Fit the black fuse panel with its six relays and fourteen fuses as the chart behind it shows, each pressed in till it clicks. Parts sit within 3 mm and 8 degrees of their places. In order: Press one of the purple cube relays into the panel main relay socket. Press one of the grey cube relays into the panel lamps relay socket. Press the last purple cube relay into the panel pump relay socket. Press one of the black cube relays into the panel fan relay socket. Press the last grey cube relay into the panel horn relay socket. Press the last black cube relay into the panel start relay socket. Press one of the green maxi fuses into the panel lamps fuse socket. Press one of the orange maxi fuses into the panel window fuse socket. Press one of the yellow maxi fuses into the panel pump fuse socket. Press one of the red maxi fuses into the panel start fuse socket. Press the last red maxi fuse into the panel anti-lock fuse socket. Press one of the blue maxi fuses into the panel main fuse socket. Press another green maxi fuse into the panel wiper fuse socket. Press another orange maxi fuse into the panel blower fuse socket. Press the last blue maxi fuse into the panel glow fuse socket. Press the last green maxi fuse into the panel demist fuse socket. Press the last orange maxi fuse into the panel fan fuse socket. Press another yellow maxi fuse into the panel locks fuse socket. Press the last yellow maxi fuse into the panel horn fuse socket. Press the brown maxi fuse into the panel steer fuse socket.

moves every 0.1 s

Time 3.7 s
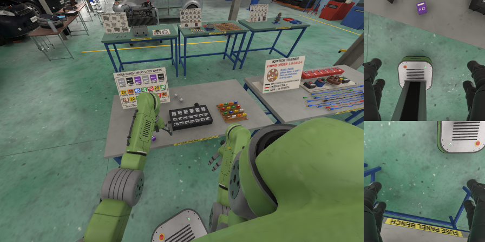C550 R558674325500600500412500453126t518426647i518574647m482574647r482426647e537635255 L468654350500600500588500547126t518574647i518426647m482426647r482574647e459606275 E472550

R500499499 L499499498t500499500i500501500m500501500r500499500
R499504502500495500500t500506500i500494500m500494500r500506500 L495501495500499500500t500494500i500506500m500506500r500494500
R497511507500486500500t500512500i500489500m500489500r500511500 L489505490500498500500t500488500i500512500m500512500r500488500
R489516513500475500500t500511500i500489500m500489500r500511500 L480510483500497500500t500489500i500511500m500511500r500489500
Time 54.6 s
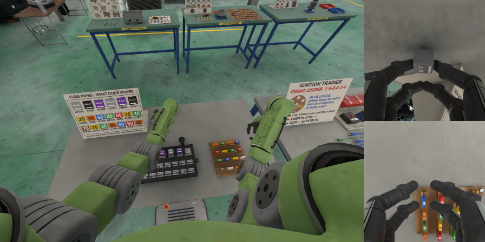C556 R604670341500600500513500401018t519483646i518517647m482517646r482483647e565626276 L453689378446582519467500406021t518517646i518480646m482494642r482504642e466623293 E493556

L499493499t500474487
L499484499
L499472497
L498464492500499500500
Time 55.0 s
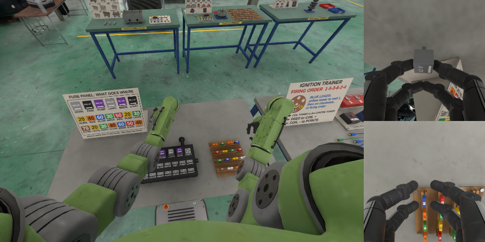C556 R604670340500600500513500401018t519483646i518517647m482517646r482483647e565626276 L453683377446582520466500406021t518517646i518480646m482494642r482504642e466624291 E493556

L497462481500497500500
L495465470500494500500
L494476460499491500500
L493487454499488501500
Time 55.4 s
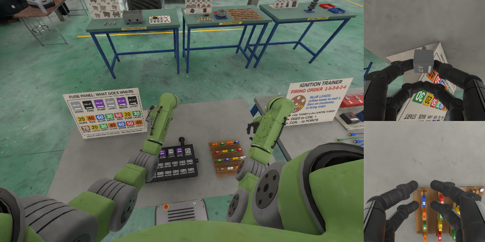C556 R604670340500600500513500401018t519483646i518517647m482517646r482483647e565626276 L452669366446582516473501404021t518517646i518480647m482494642r482504642e464629283 E493556

L493496450499486501500
L492499449499486501500
L492500449499486501500
L493500449499486500500
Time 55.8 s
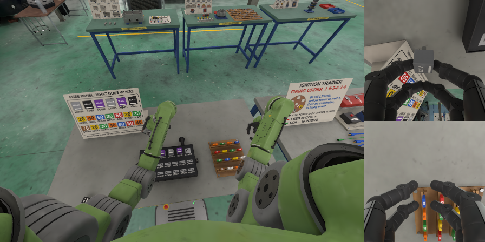C556 R604670341500600500513500401018t519483646i518517647m482517646r482483647e565626277 L449668348443582507489501401021t518517646i518480647m482494642r482504642e461634270 E493556

L493500449499486500500
L492501449499486501500
L492505451499489501500
L493508453499492501500
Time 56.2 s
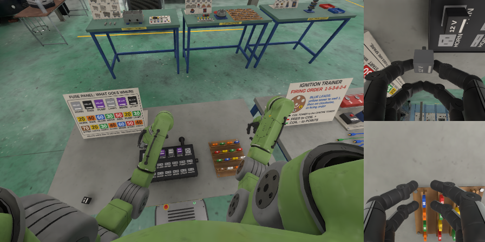C556 R604670341500600500513500401018t519483646i518517647m482517646r482483647e565626277 L447669324443582496509501400021t518517646i518480647m482494642r482504642e457632255 E493556

L495515467499495500500e492496475
L497520482e495501487
L498517493e498503496
L499509498e500501499
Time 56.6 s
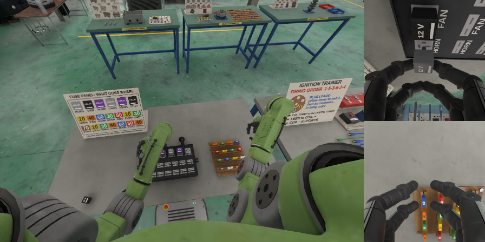C556 R605670341500600500513500401018t519483646i518517647m482517646r482483647e566626277 L446675315443582493513500401021t518517646i518480647m482494642r482504642e455632248 E493556

L499503500
hold
hold
hold
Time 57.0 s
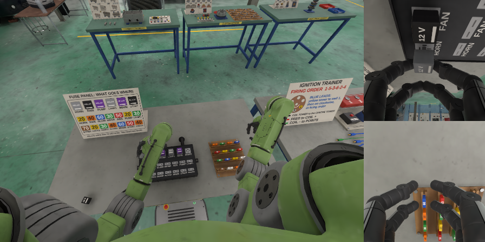C556 R604670341500600500513500401018t519483646i518517647m482517646r482483647e565626277 L445676315443582493513500401021t518517646i518480647m482494642r482504642e454632247 E493556

hold
L498500498
L497501498
hold
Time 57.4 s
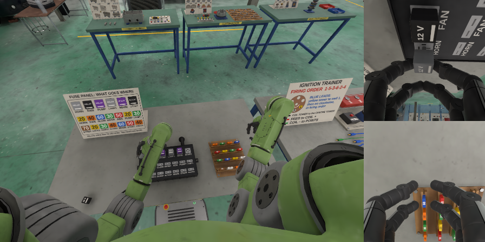C556 R604670341500600500513500401018t519483646i518517647m482517646r482483647e565626277 L445677315443582493513500401021t518517646i518480647m482494642r482504642e454633247 E493556

L499501499
L499503498
L499504498500501500500
L499505499
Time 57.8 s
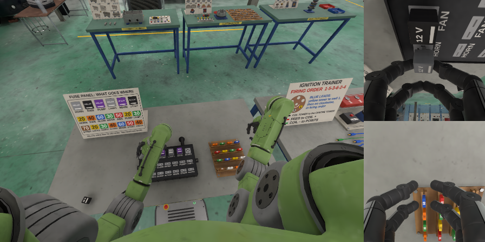C556 R604670341500600500513500401018t519483646i518517647m482517646r482483647e565626277 L445678315443582493513500401021t518517646i518480647m482494642r482504642e454633247 E493556

L500505500
L499507499
L499507498
L498508498
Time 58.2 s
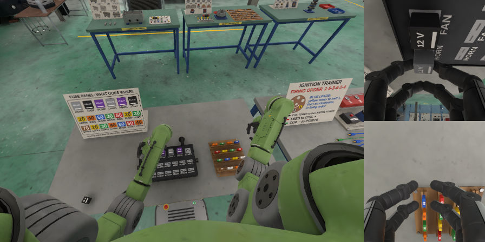C556 R604670341500600500513500401018t519483646i518517647m482517646r482483647e565626277 L445680315443582493512500401021t518517646i518480646m482494642r482504642e454634247 E493556

L498509498
L498510497
L498511497
L498510498
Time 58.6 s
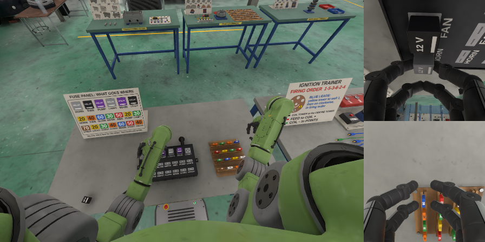C556 R604670341500600500513500401018t519483646i518517647m482517646r482483647e565626278 L444681316443582494512501401021t517517646i518480646m482494642r482504642e454635247 E493556

L498509498
hold
hold
hold
L498506498t501483493i500525490m500515492r500485492
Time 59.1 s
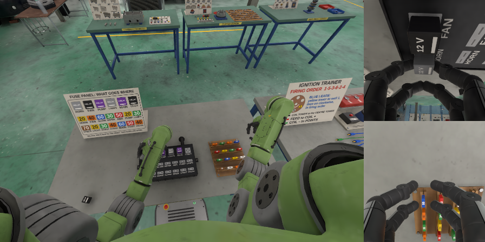C556 R604670341500600500513500401018t519483646i518517647m482517646r482483647e565626278 L444681316444582494512501401021t517517646i518480646m482494642r482504642e454635248 E493556

L498504498t500497499i500505499m500503499r500497499
L499502498t500501500i500499500m500499500r500501500
L499499498t500501500i500499500m500499500r500501500
L499489498t500502500i500499500m500499500r500501500
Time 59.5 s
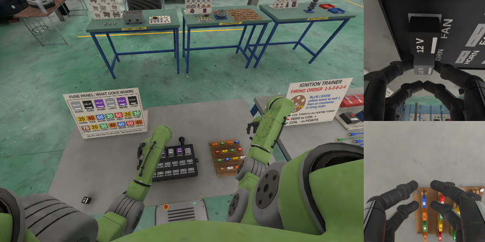C556 R604670341500600500513500401018t519483646i518517647m482517646r482483647e565626277 L445681315444582493512500401026t517519646i518478647m482492643r482506643e454635247 E493556

L497481499500500500500t500502500i500499500m500498500r500502500
L482479501501504496500t500507500i500493500m500489501r500512501
L465483504500508491500t501508500i500492500m500485503r500518503
L453490507500513484500t501505500i500495500m500485503r500517503
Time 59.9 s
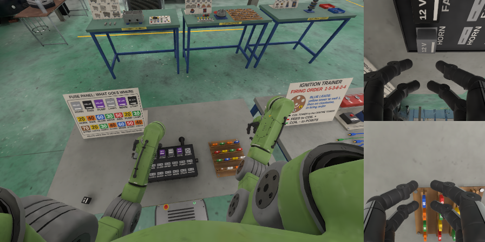C556 R604670341500600500513500401018t519483646i518517647m482517646r482483647e565626277 L437674316449586496506500400038t517526647i518472647m482483644r482516644e452634244 E493556

L447497509500517480500i500499500r500511502
L445501507499520479500i500501500m500495501r500506501
L446501505497521480500
L447501499496521480500i500501500m500498500
